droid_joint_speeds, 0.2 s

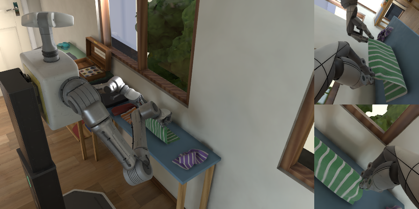R joints 14 36 -42 124 3 -73 48, 557 -173 132, 17 2 -99, 97 18 17, 0, tips 17 43 136, 27 55 136, 7 56 137, -11 47 60. L joints 16 29 -39 120 41 -46 -37, 557 31 131, 50 -25 -83, -8 94 -34, 0, tips 17 -43 135, 26 -52 135, 7 -55 138, -11 -46 60. Torso joints 812. Base. Camera -282 -1148 1137, 52 65 -56, 79 -61 3

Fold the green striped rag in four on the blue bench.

[-0.22, -0.02, -0.08, 0.01, -0.22, 0.14, 0.03, 1.00, 0.000, 0.001, -0.005, 0.000, 0.000, 0.000, 0.000, 0.000, 0.000, 0.000, 0.000, 0.000, -0.28, -0.09, -0.03, 0.03, -0.18, 0.10, -0.16, 1.00, 0.000, 0.000, 0.000, 0.000, 0.000, 0.000, 0.000, 0.000, 0.000, 0.000, 0.000, 0.000, 0.001, 0.000, 0.000, 0.00]
